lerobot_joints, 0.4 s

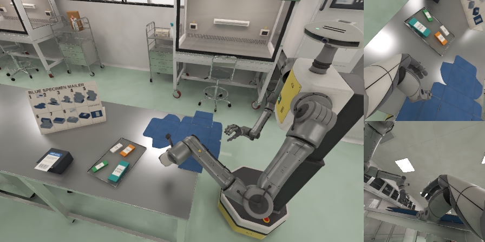R joints -7 34 -68 96 27 58 -7, 334 -31 13, 57 81 -15, 26 0 97, 44, tips 14 20 135, 25 81 135, 6 81 135, -11 82 131. L joints 21 47 -13 104 64 -76 90, 640 306 136, 1 -84 -55, -63 -43 65, 45, tips 14 -20 134, 25 -81 135, 6 -81 135, -11 -82 131. Torso joints 783. Base. Camera 427 873 894, 20 -72 -66, -96 -29 3
{"right_j1.pos": -6.9, "right_j2.pos": 33.5, "right_j3.pos": -67.7, "right_j4.pos": 96.1, "right_j5.pos": 27.1, "right_j6.pos": 58.0, "right_j7.pos": -7.1, "right_grip.pos": 43, "right_thumb_x.pos": 13.6, "right_thumb_y.pos": 20.5, "right_thumb_z.pos": 134.5, "right_index_x.pos": 25.1, "right_index_y.pos": 81.3, "right_index_z.pos": 135.3, "right_middle_x.pos": 6.4, "right_middle_y.pos": 80.7, "right_middle_z.pos": 135.5, "right_ring_x.pos": -11.2, "right_ring_y.pos": 82.0, "right_ring_z.pos": 131.3, "left_j1.pos": 20.6, "left_j2.pos": 46.7, "left_j3.pos": -13.5, "left_j4.pos": 104.3, "left_j5.pos": 64.0, "left_j6.pos": -75.7, "left_j7.pos": 90.2, "left_grip.pos": 43, "left_thumb_x.pos": 13.6, "left_thumb_y.pos": -20.4, "left_thumb_z.pos": 134.3, "left_index_x.pos": 25.1, "left_index_y.pos": -81.2, "left_index_z.pos": 135.3, "left_middle_x.pos": 6.4, "left_middle_y.pos": -81.4, "left_middle_z.pos": 135.5, "left_ring_x.pos": -11.2, "left_ring_y.pos": -81.9, "left_ring_z.pos": 131.3, "t1.pos": 783.0, "forward.pos": 0.0, "left.pos": 0.0, "turn_left.pos": 0.0}

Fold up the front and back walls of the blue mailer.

{"right_j1.pos": -6.1, "right_j2.pos": 32.0, "right_j3.pos": -68.5, "right_j4.pos": 93.2, "right_j5.pos": 26.4, "right_j6.pos": 59.6, "right_j7.pos": -7.1, "right_grip.pos": 43, "right_thumb_x.pos": 13.8, "right_thumb_y.pos": 20.7, "right_thumb_z.pos": 134.6, "right_index_x.pos": 25.1, "right_index_y.pos": 81.4, "right_index_z.pos": 135.3, "right_middle_x.pos": 6.3, "right_middle_y.pos": 80.8, "right_middle_z.pos": 135.5, "right_ring_x.pos": -11.2, "right_ring_y.pos": 81.2, "right_ring_z.pos": 131.3, "left_j1.pos": 21.7, "left_j2.pos": 45.9, "left_j3.pos": -13.0, "left_j4.pos": 102.1, "left_j5.pos": 65.8, "left_j6.pos": -77.9, "left_j7.pos": 94.8, "left_grip.pos": 43, "left_thumb_x.pos": 13.8, "left_thumb_y.pos": -20.5, "left_thumb_z.pos": 134.3, "left_index_x.pos": 25.1, "left_index_y.pos": -80.9, "left_index_z.pos": 135.3, "left_middle_x.pos": 6.4, "left_middle_y.pos": -81.4, "left_middle_z.pos": 135.5, "left_ring_x.pos": -11.2, "left_ring_y.pos": -82.0, "left_ring_z.pos": 131.3, "t1.pos": 783.0, "forward.pos": 0.0, "left.pos": 0.1, "turn_left.pos": 0.0}
